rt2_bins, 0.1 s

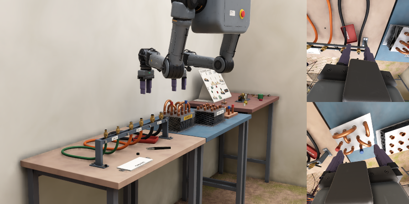R 476 -327 254, 0 0 -100, 0 -100 0, 94. L 443 41 275, 0 0 -100, 5 -100 0, 43. Base. Camera -1073 1828 592, 62 -76 -16, -77 -63 1

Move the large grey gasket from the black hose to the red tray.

0 128 128 128 128 128 128 0 117 124 117 128 128 131 207 128 128 128
